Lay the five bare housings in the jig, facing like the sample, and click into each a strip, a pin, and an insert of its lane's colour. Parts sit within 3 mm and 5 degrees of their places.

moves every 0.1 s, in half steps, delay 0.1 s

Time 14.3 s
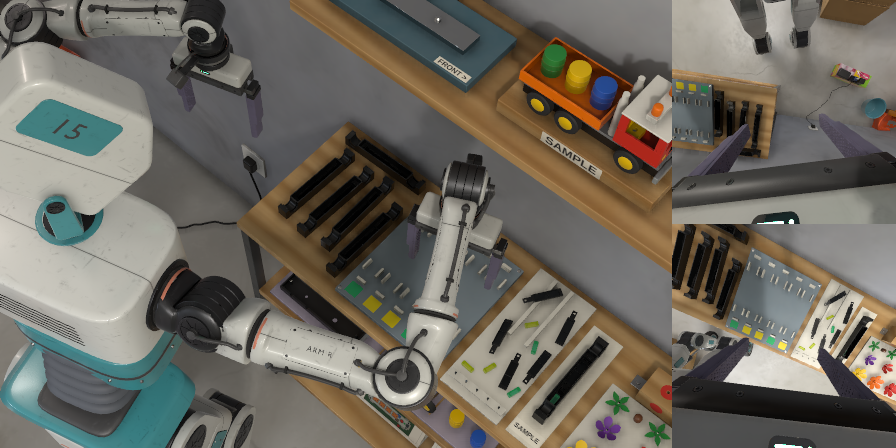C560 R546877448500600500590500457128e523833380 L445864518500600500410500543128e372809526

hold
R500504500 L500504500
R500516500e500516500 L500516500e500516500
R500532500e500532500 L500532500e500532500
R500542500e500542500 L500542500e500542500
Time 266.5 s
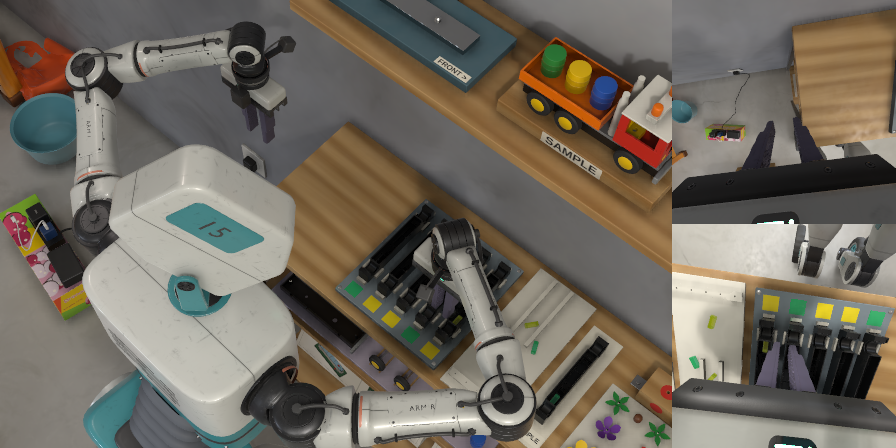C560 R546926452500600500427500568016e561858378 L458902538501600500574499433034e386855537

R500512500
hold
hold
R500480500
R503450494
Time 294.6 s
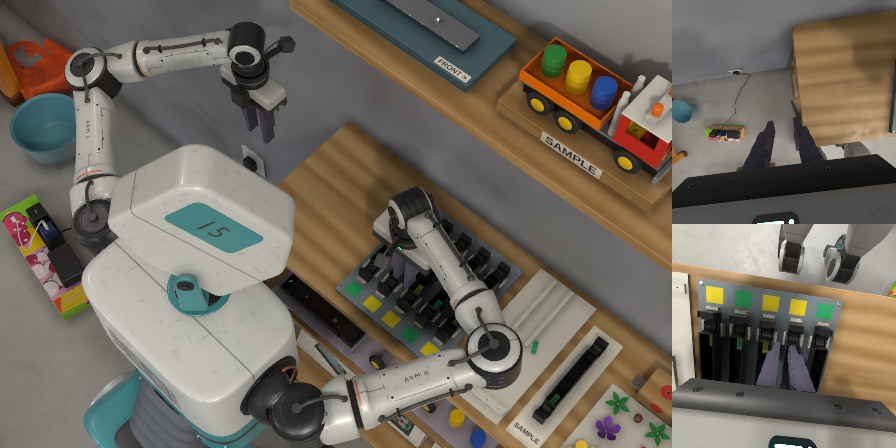C560 R528927468500600501427499568016e558856398 L458902538501600500574499433034e386855537

R500478500
R500464500
R500464500
R500478500
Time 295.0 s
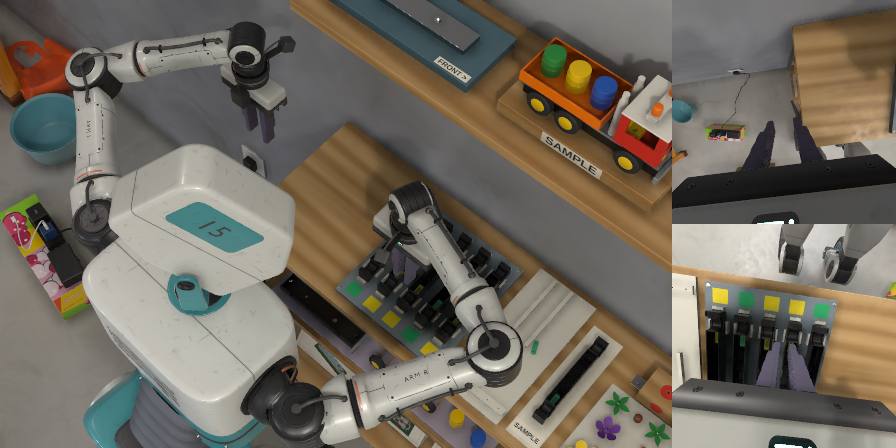C560 R528921468500600500427500568016e558855398 L458902538501600500574499433034e386855537

hold
hold
R500500500
R504498498500502500518
R518490490500514500500e502488483
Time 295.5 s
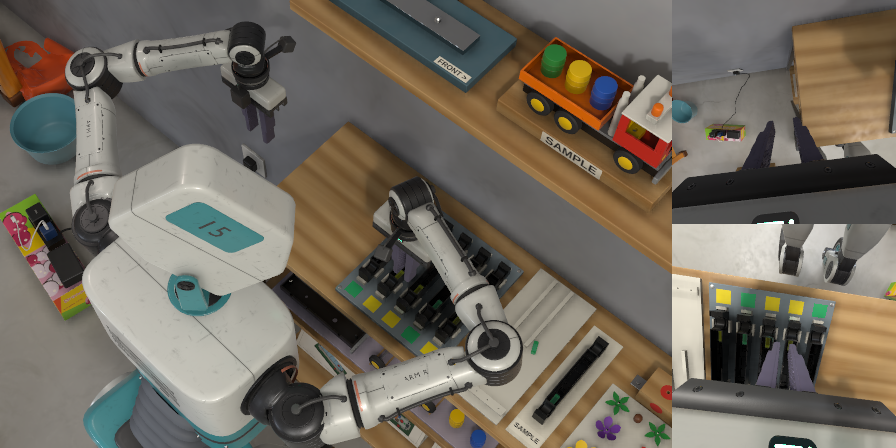C560 R528919468500600500427500568016e558854398 L458902538501600500574499433034e386855537

R538484478500528500500
R558486464500542500500
R575492455500556500500
R582496451499562499500
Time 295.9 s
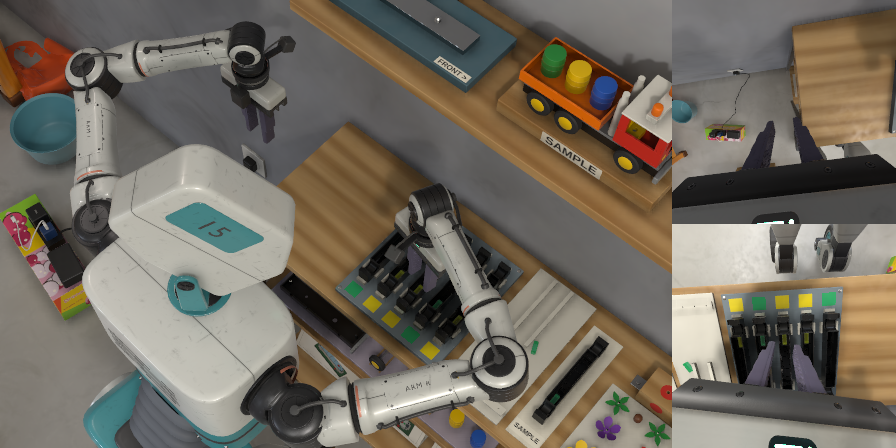C560 R538917462500600500447499585034e559852391 L458902538501600500574499433034e386855537

R583500449499562499500e505500439
R585500451500562500500e503502442
R585500451500562500500e500502445
R585502448499564499500
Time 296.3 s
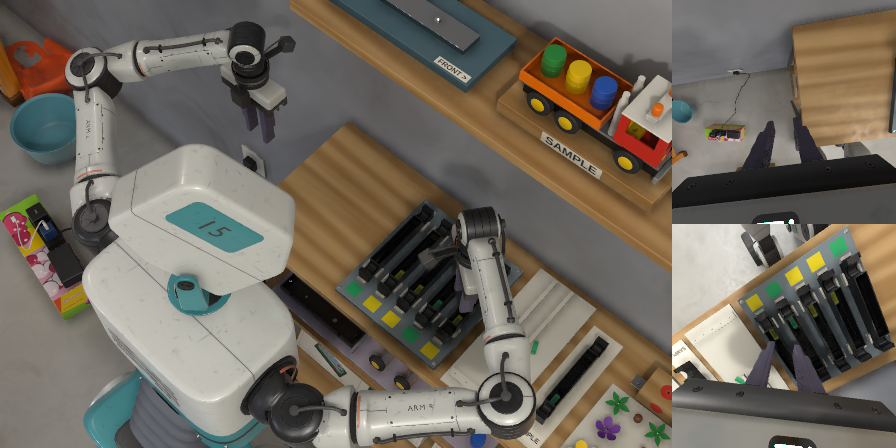C560 R558916451499600500493500600034e561853377 L458902538501600500574499433034e386855537

R583500449499564499500
R583500449499562499500
R585502451499562499500
R582512451500560500500
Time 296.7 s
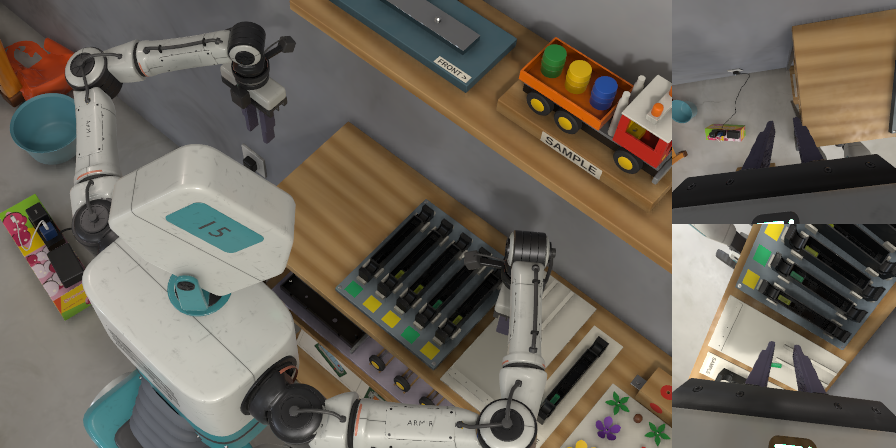C560 R576917439500600500541500591034e560854367 L458902538501600500574499433034e386855537

R574526457500554500500
R543542475500532497500e498506487
R514550491500510497500e500508494
R500532500
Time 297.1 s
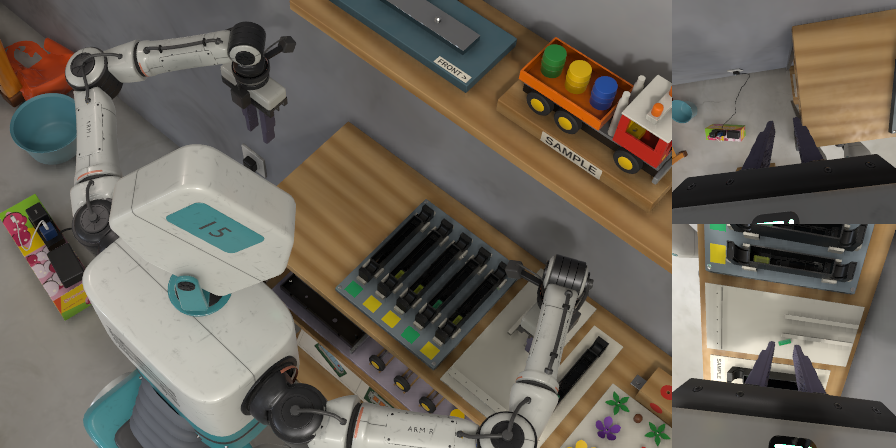C560 R589924432500600500568500573034e560857363 L458902538501600500574499433034e386855537

hold
hold
hold
hold
R501508501500496500500
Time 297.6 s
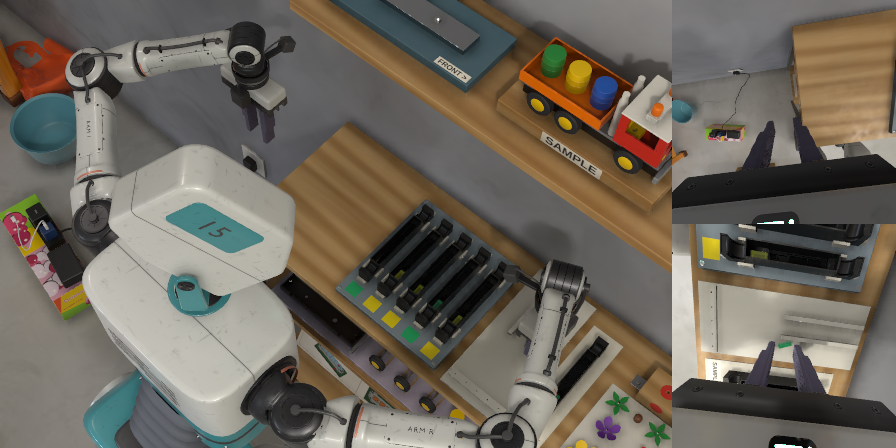C560 R589926432500600500568500573034e560858362 L458902538501600500574499433034e386855537

R500516503500494500500
R499520501
R500516500
R501508499
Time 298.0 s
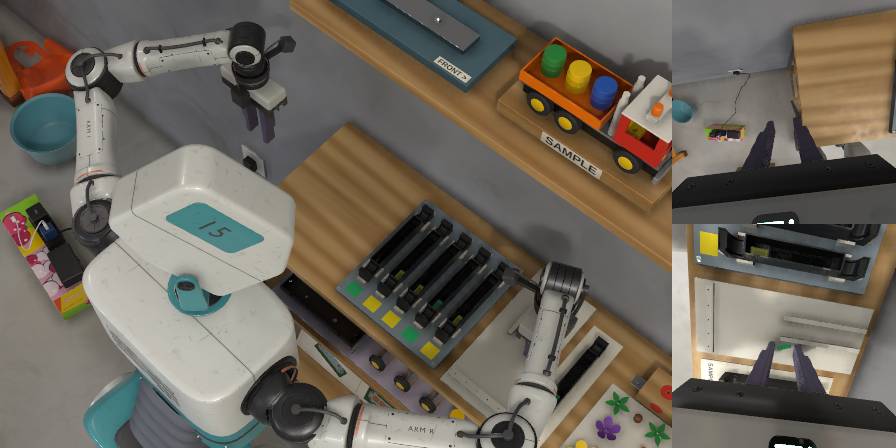C560 R589929432500600500566500575034e560859363 L458902538501600500574499433034e386855537

R500502500
hold
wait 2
R500500500500500500496
hold
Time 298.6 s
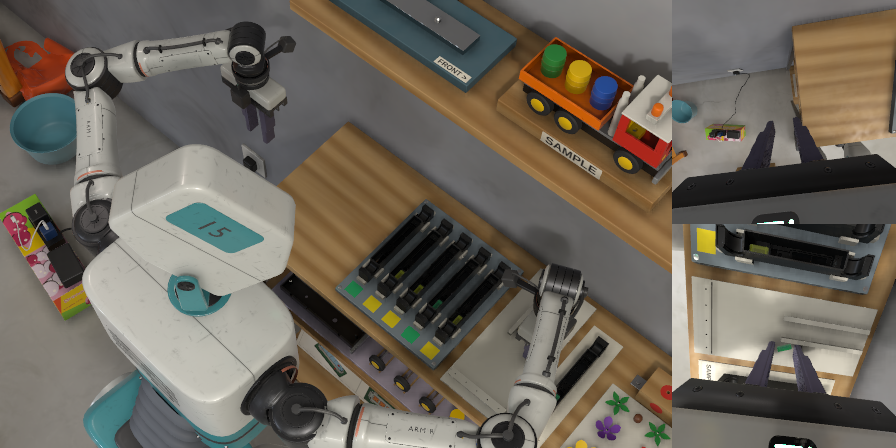C560 R589930432500600500566500575034e560859363 L458902538501600500574499433034e386855537

hold
R500500500500500500496
hold
R500500500500500500496
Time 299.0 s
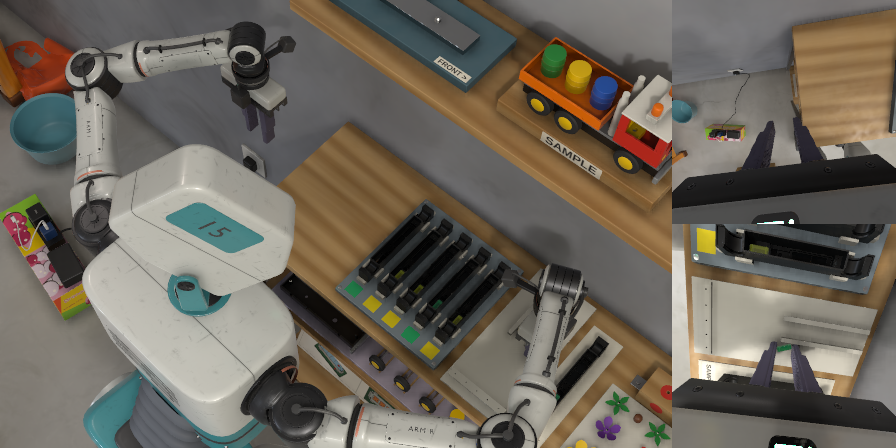C560 R589930432500600500566500575027e560859363 L458902538501600500574499433034e386855537

hold
R500500500500500500496
R503492497
R510478493500502500500
R515480487
R519496482500502500500
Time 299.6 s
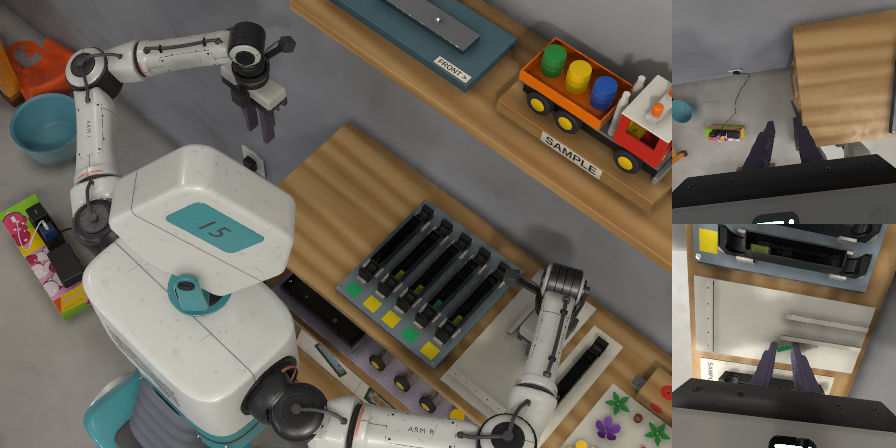C560 R590928431500600500566500575027e560859362 L458902538501600500574499433034e386855537

R517512485
R508518494500502500500
R501516499
hold
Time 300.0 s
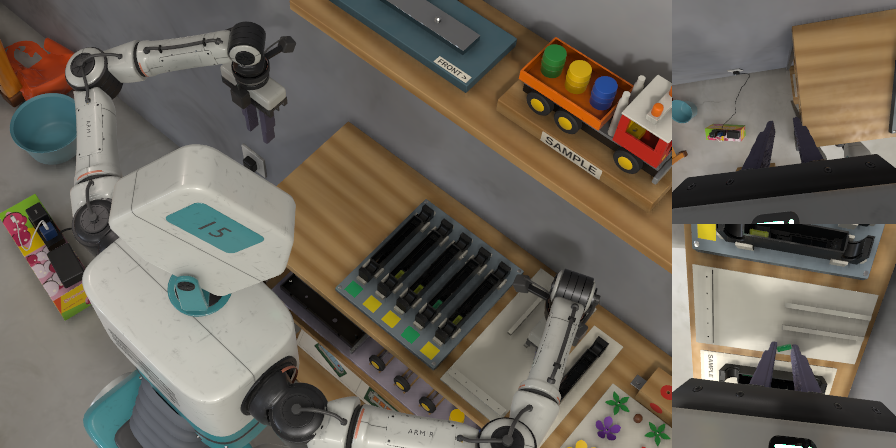C560 R593929429500600500568500574027e560859361 L458902538501600500574499433034e386855537

hold
hold
R500500500500500500510
R500500500500500500507
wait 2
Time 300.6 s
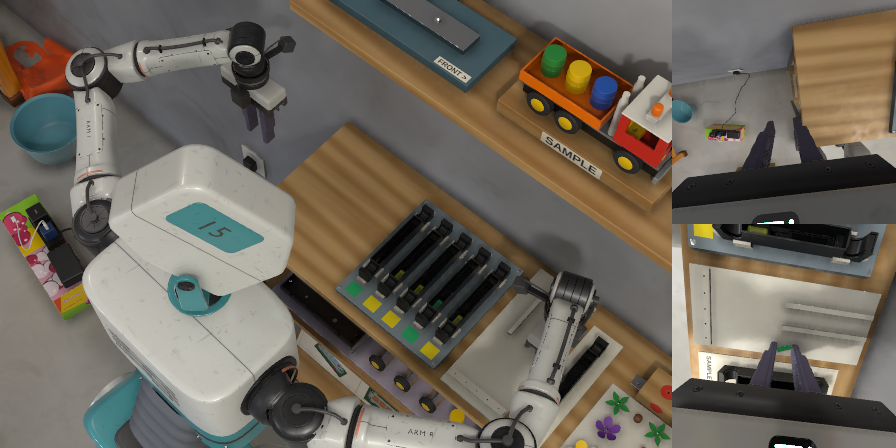C560 R593930429500600500568500574027e560860361 L458902538501600500574499433034e386855537

hold
hold
R500490500
R500472500
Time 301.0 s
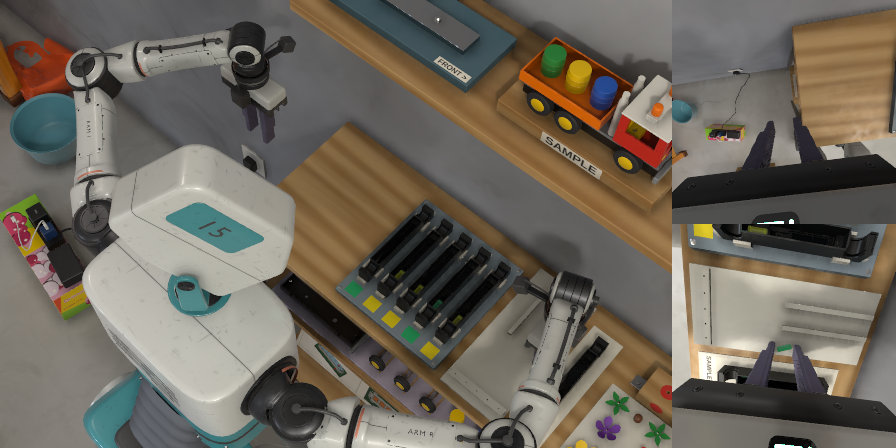C560 R593930429500600500568500574034e560860361 L458902538501600500574499433034e386855537

R500468500
R500484500
R500498500
hold
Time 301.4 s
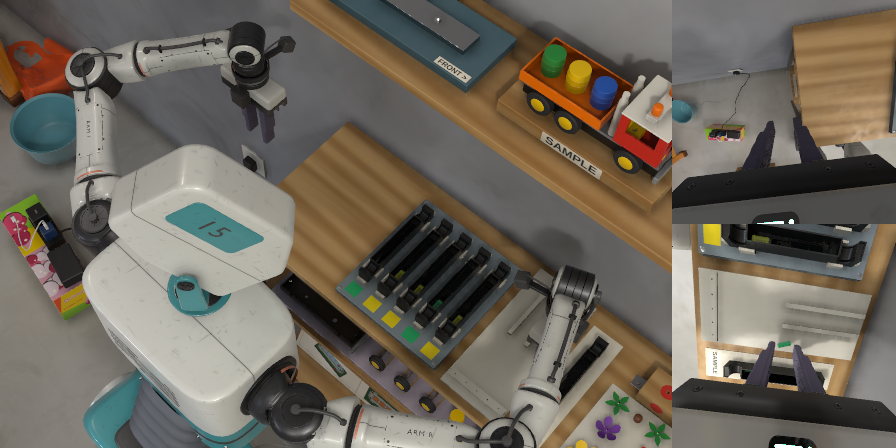C560 R593925429500600500568500574034e560858361 L458902538501600500574499433034e386855537

hold
R490502510500500500496
R481506518
R485504513
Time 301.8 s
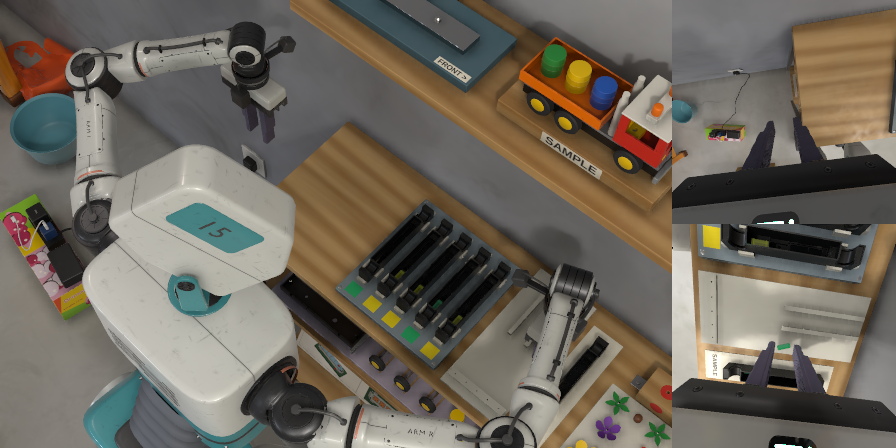C560 R592926430500600500568500574034e560858362 L458902538501600500574500433034e386855537

hold
R500500500500500500496
hold
R500500500500500500496
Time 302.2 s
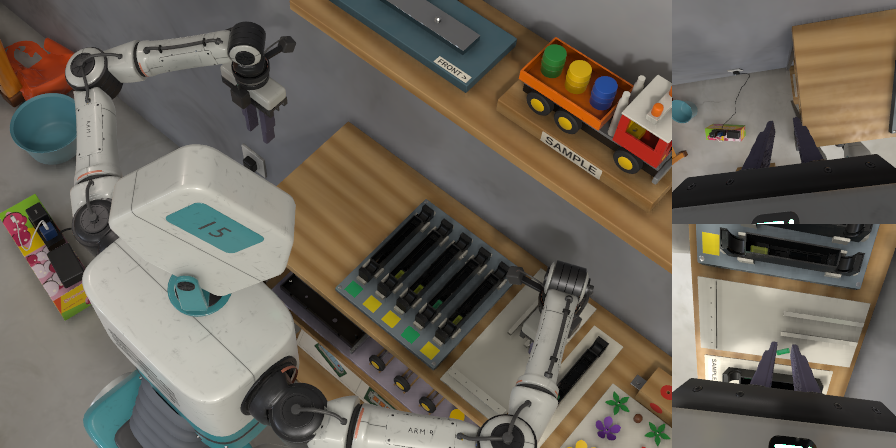C560 R590926431500600500568500574026e560859362 L458902538501600500574499433034e386855537

hold
R500500500500500500496
hold
hold
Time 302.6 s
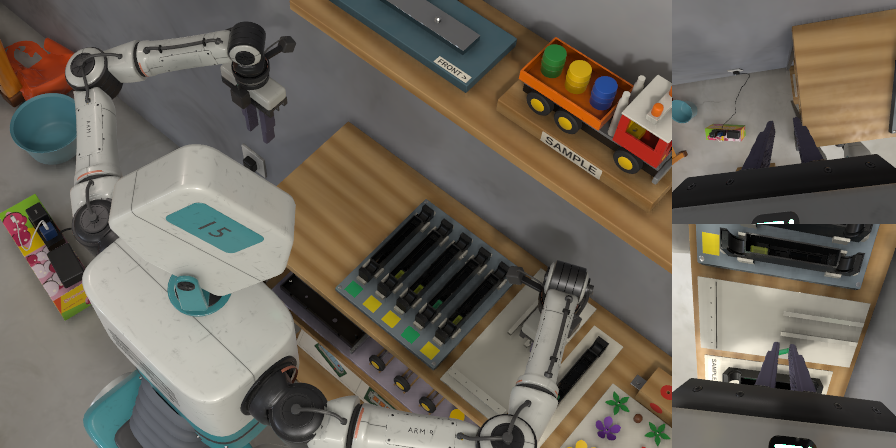C560 R590926431500600500568500574018e560859362 L458902538501600500574499433034e386855537

R501498501500526500500
R504496501500554500500e502494507
R506496500500562500500
R506498500500562500500
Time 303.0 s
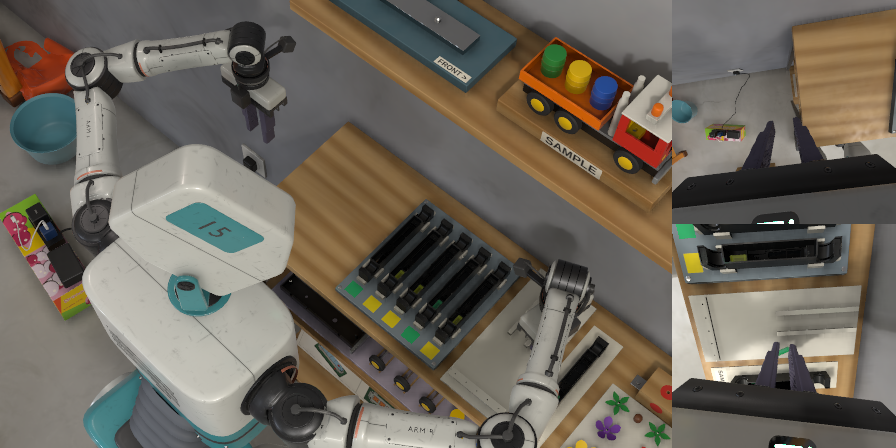C560 R591925431500600500584500553018e560858363 L458902538501600500574499433034e386855537

R506500500500562500500
R506500503500562500500e500492506
R506500503500562500500
R504500501500562500500
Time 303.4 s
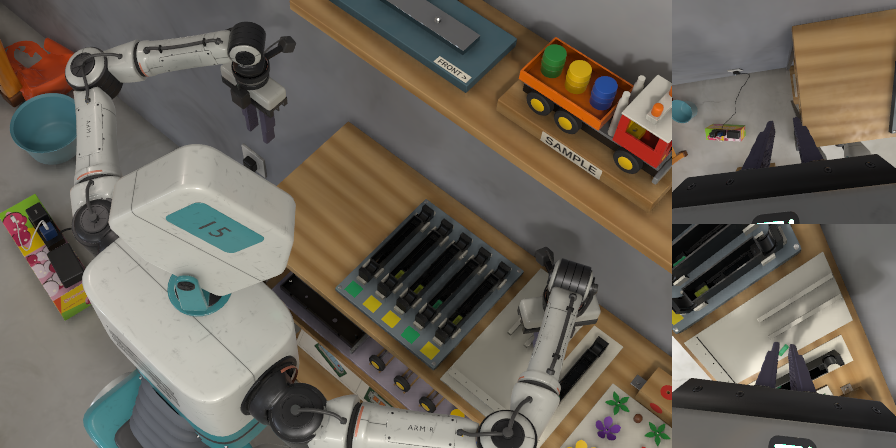C560 R592925432500600500600500508018e560857363 L458902538501600500574500433034e386855537

R506504500500562500500
R506504500500558500500
R503502500500536500500
hold
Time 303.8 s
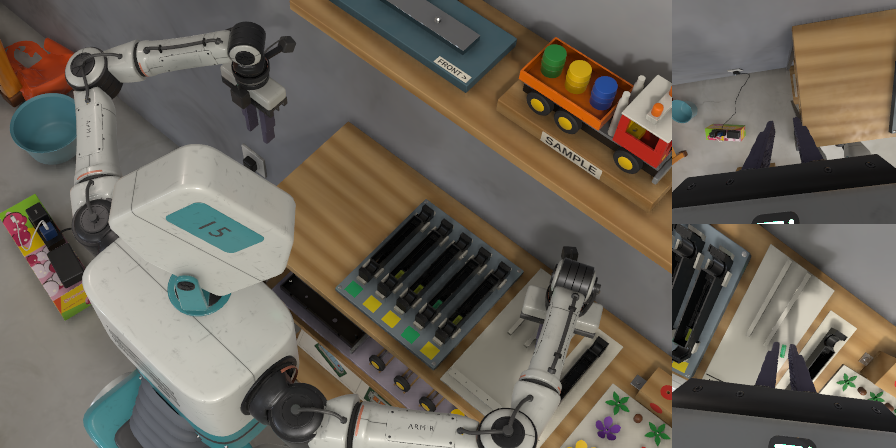C560 R593926432500600500594500465018e560858364 L458902538501600500574499433034e386855537

hold
hold
hold
R500506500
R500512500500502500500
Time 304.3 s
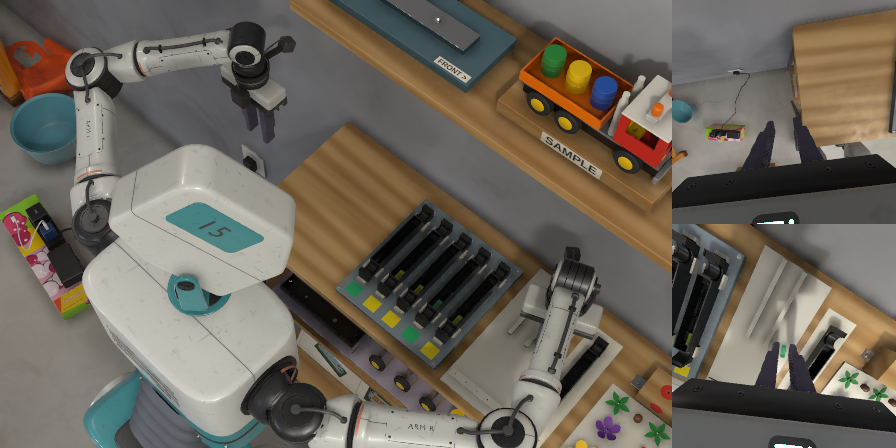C560 R593926432500600500593500463018e560858364 L458902538501600500574499433034e386855537

R500514500
R500514500500502500500
hold
hold
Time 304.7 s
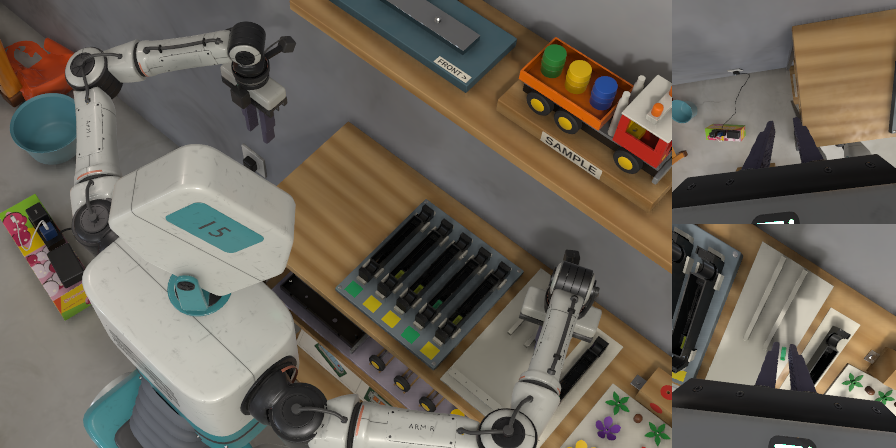C560 R593929432500600500592500462018e560859364 L458902538501600500574499433034e386855537

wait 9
R500500500500500500496
hold
hold
hold
hold
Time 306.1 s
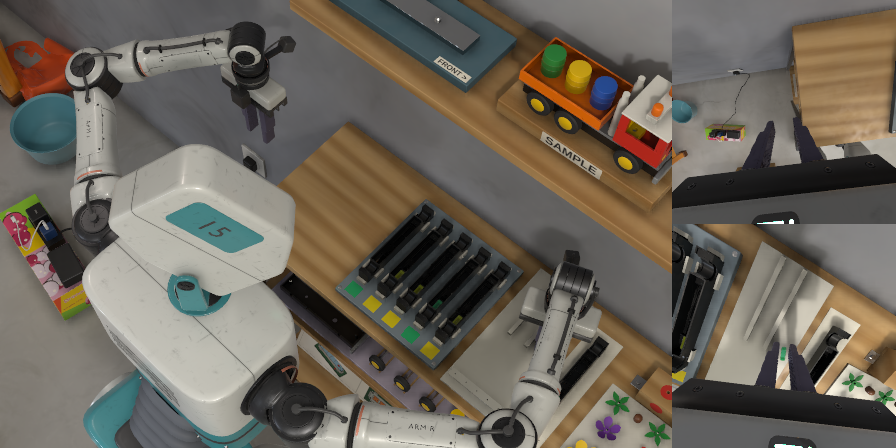C560 R593929432500600500592500462014e560859364 L458902538501600500574499433034e386855537

R500500500500500500496
hold
R500500500500500500497
hold
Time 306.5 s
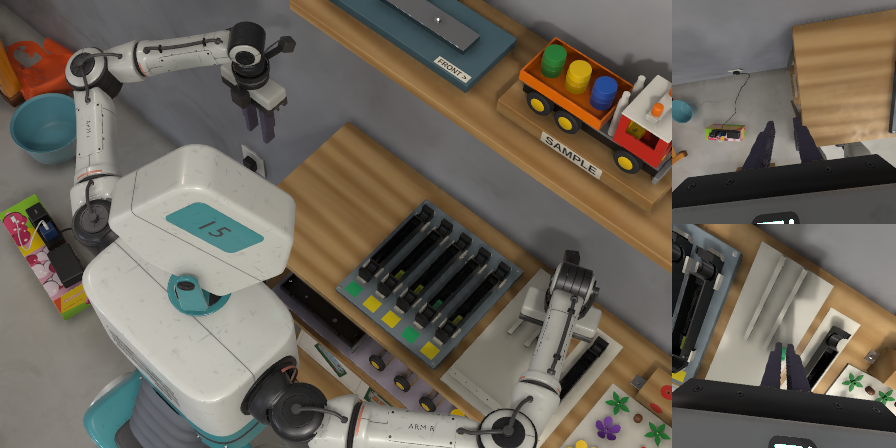C560 R593929432500600500592500462009e560859364 L458902538501600500574499433034e386855537

hold
R500482500
R500448500
R486436509500486500500e497472503
R458452524500458500500
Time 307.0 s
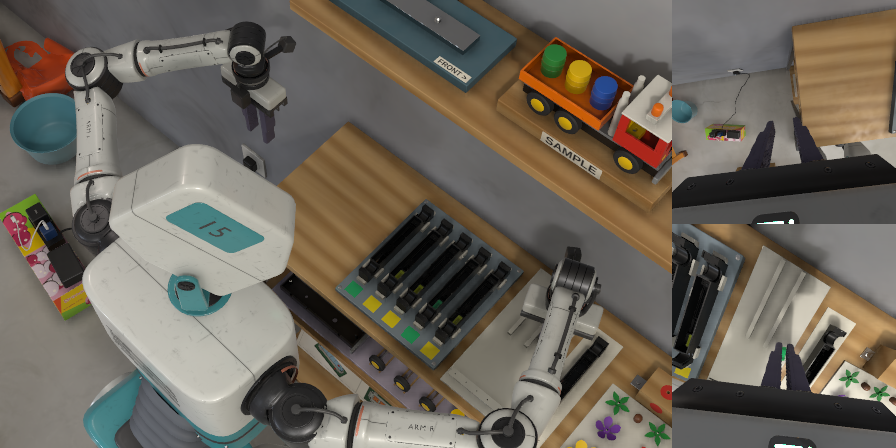C560 R593924432500600500592500462008e560857364 L458902538501600500574500433034e386855537

R440474534500440500500
R436490539500434500500
R436498539499434501500
R436500536499434501500
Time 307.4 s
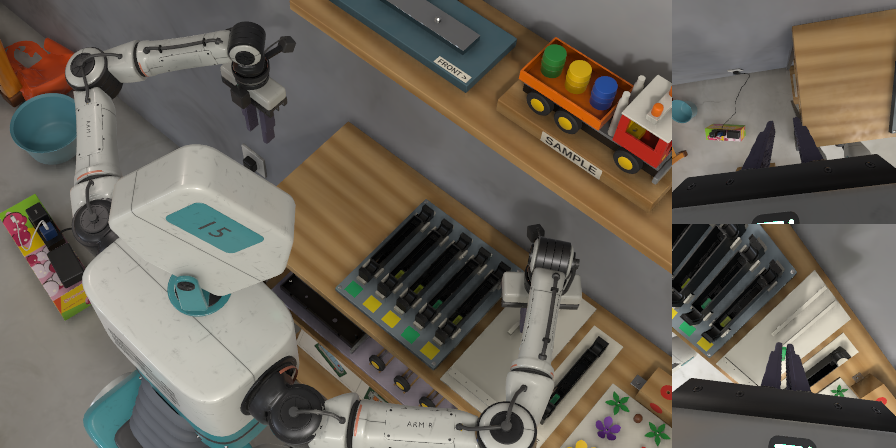C560 R582916438501600500600499501008e560854366 L458902538501600500574499433034e386855537

R436500536501434501500e502494524
R436500536501436501500e501488525
R436500539500436500500
R436500539500434500500
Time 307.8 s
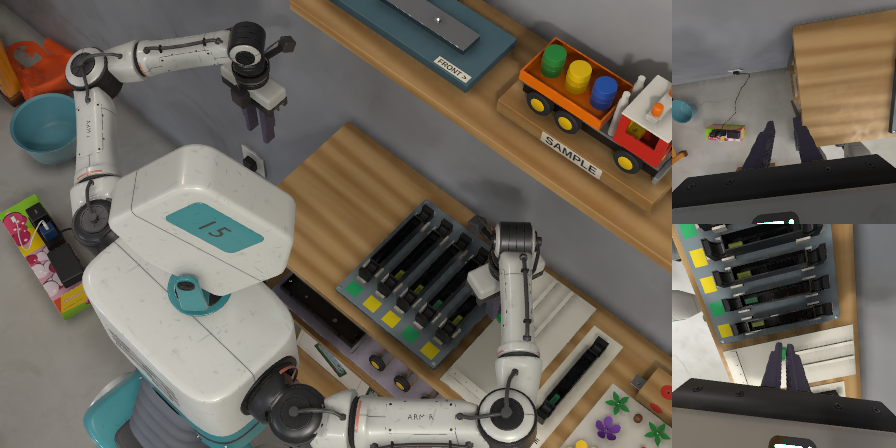C560 R568916446500600500586500550008e560853372 L458902538501600500574500433034e386855537

R436500536499434501500
R436500536500436503500
R436500539501436501500
R437502537501434501500e496494545
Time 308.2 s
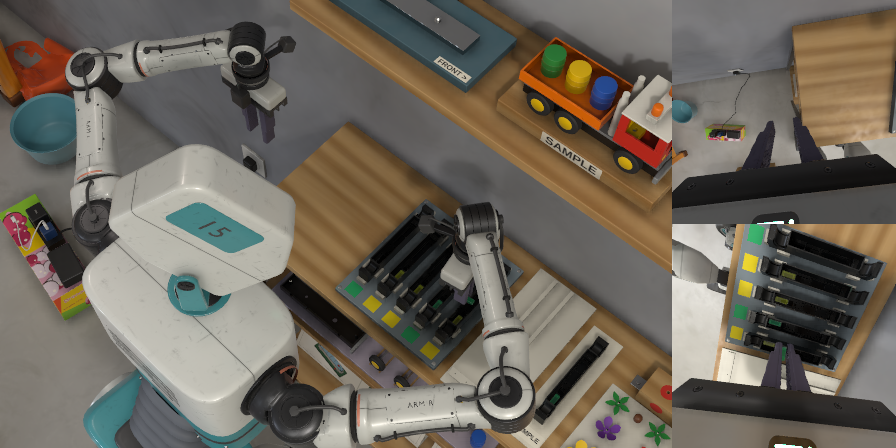C560 R553916455500600500551500586008e561853380 L458902538500600500574500433034e386855537

R436500536500434500500
R437500537500436500500
R437500537501434501500
R437500537501434501500
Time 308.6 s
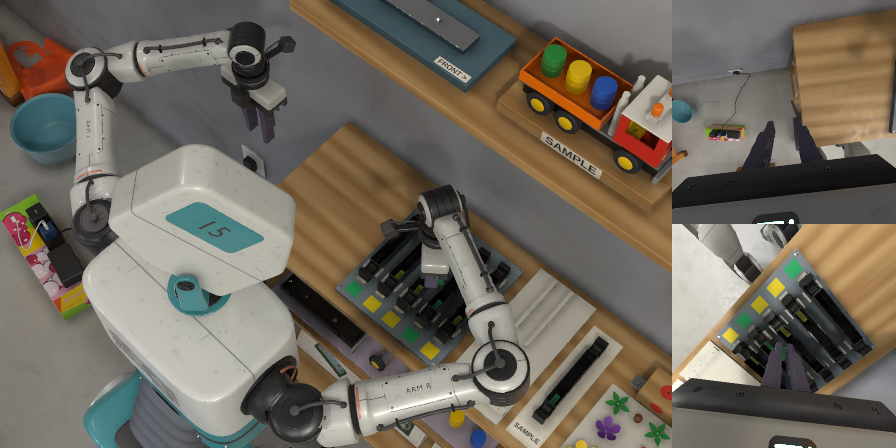C560 R539917463500600500502500600008e559852391 L458902538501600500574500433034e386855537

R436500536500436500500e485494554
R436502536500436500500
R439508536501436501500
R440518534501438501500
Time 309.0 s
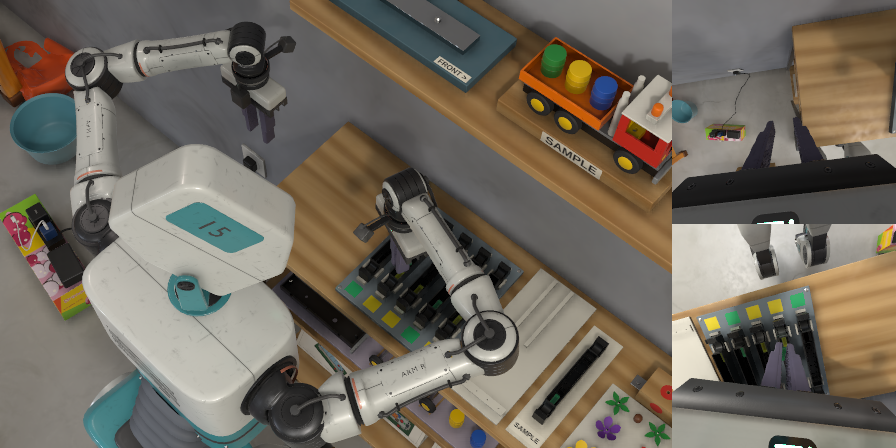C560 R526917470500600500459500591008e556851403 L458902538500600500574500433034e386855537

R456524527500454500500
R479524513500480500500
R497518503
R501508499501500501500
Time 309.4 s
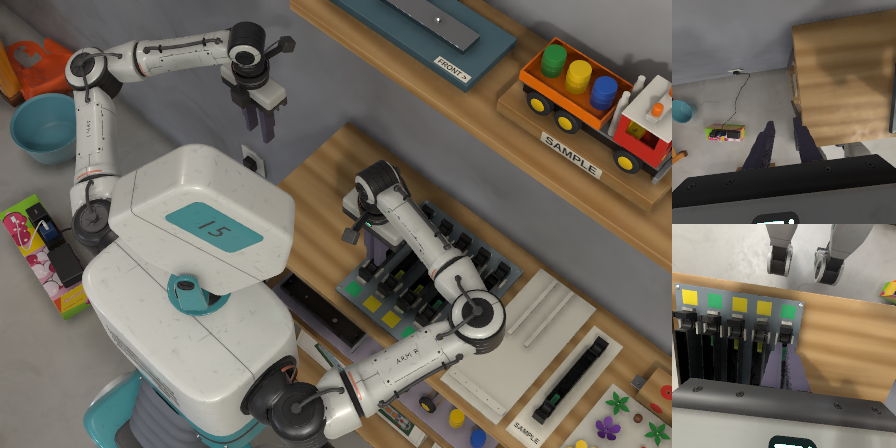C560 R515921476500600500426501568008e553855412 L458902538501600500574499433034e386855537

hold
hold
hold
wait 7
R500498500503500494500
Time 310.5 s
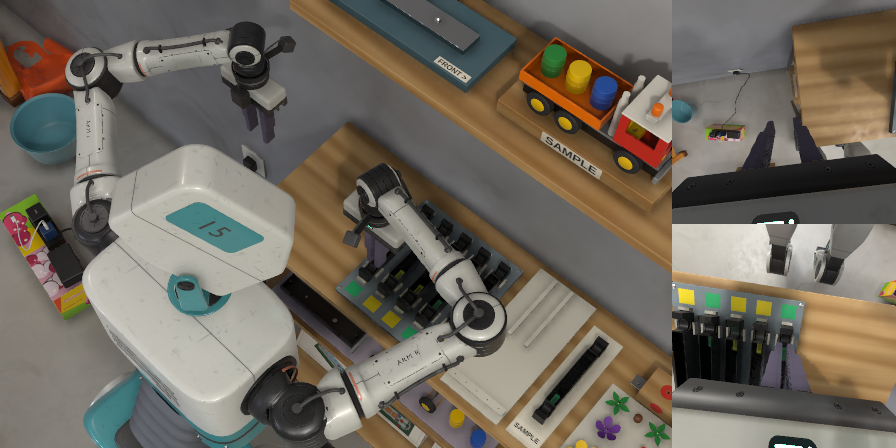C560 R515922476500600500426500568008e553855411 L458902538501600500574499433034e386855537

R500498500504500490500
hold
hold
hold
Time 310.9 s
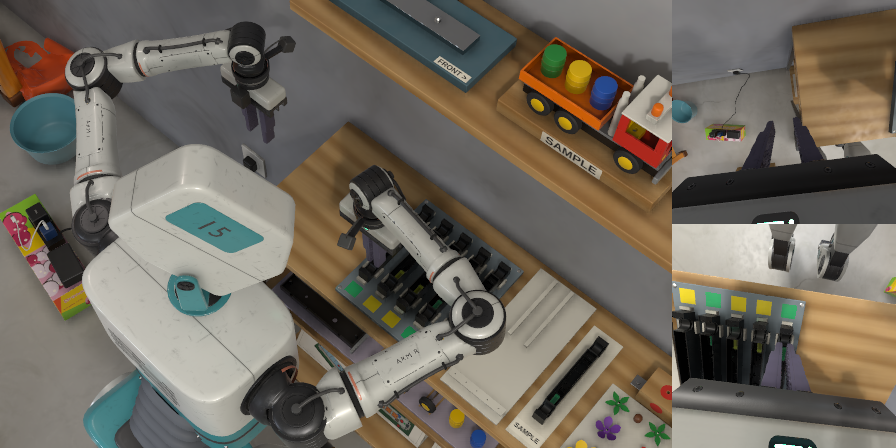C560 R515922476504600502427502568008e553854412 L458902538501600500574499433034e386855537

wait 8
R500500500500500500508
hold
hold
hold
hold
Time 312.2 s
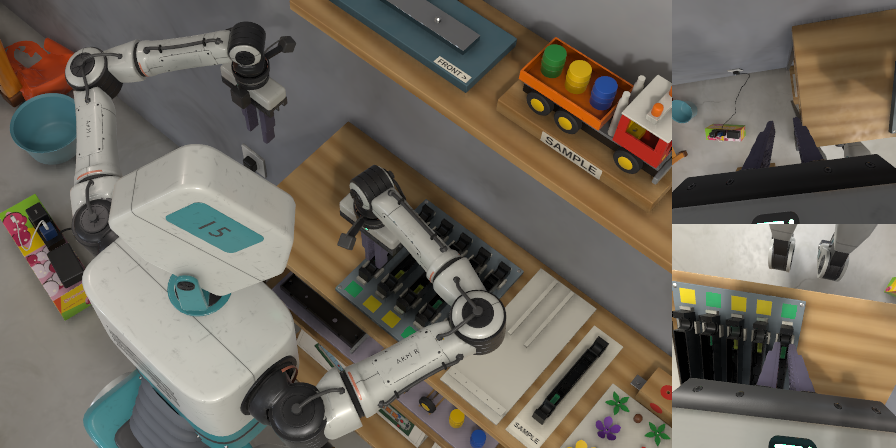C560 R515922476504600502427502568016e553854412 L458902538501600500574499433034e386855537

hold
R508500500499500501500
R527498498496500507500
R528504496497500509500e508500483
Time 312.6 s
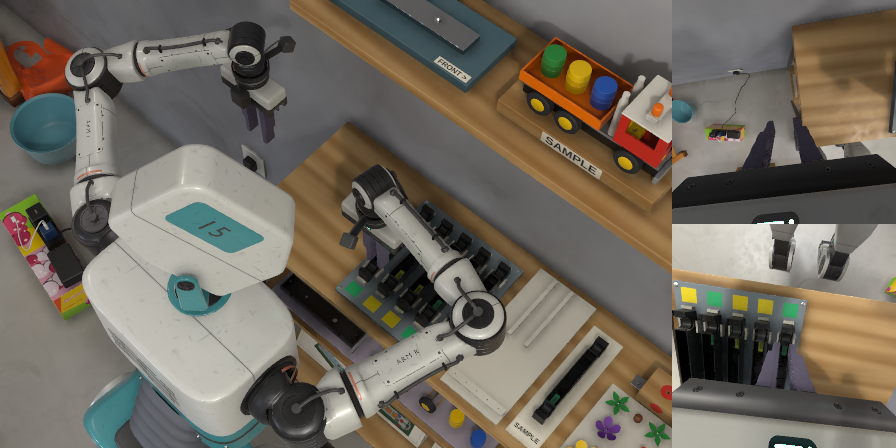C560 R517922476503600501426502568016e553854411 L458902538501600500574499433034e386855537

R513518498499500504500e504506493
R503522500e500512503
R499520501e500510503
R500514500
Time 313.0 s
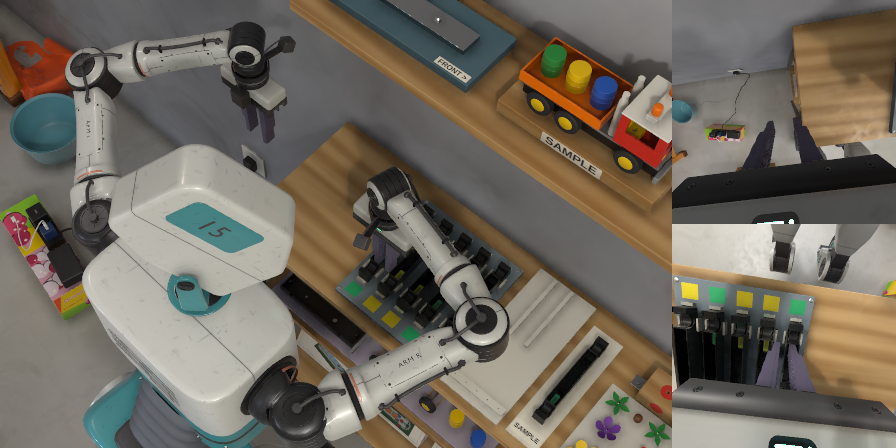C560 R520925476500600500426500568016e554856409 L458902538501600500574499433034e386855537

R500512500
R500512500
hold
hold
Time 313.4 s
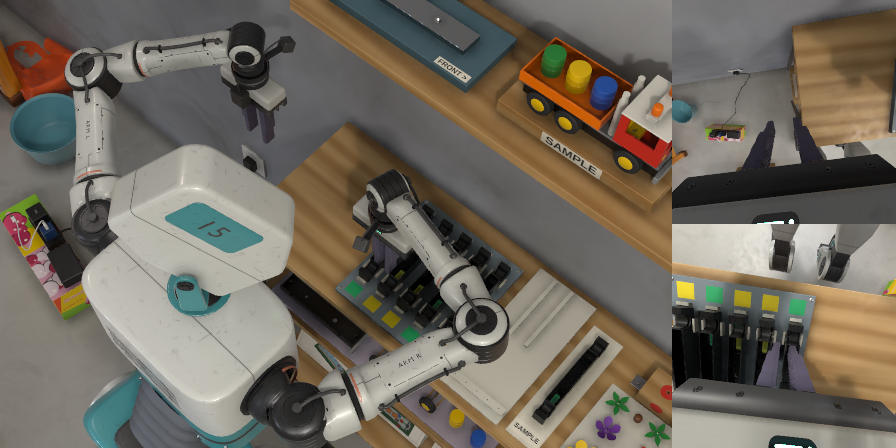C560 R519927476500600500426500568016e554857409 L458902538501600500574500433034e386855537

R501488499
R501466499
R501444499
R504436493
R520434473
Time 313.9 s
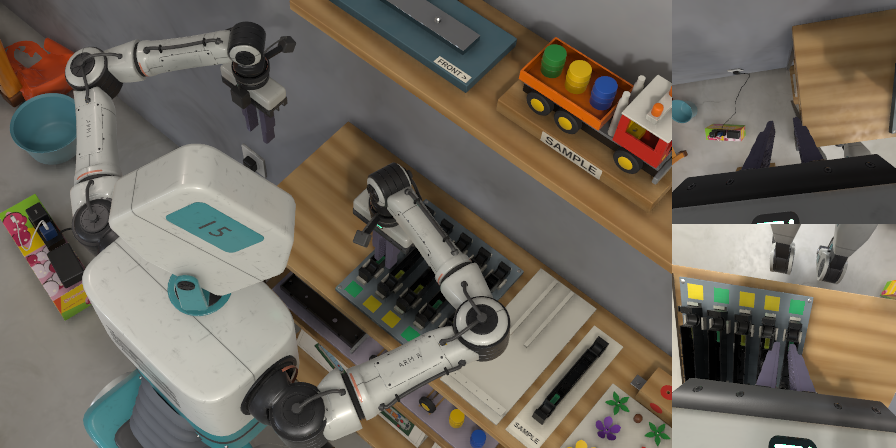C560 R520920476500600500426500568016e554854409 L458902538501600500574499433034e386855537

R534434452e514468447
R541436442e515468434
R541440442
R534452452
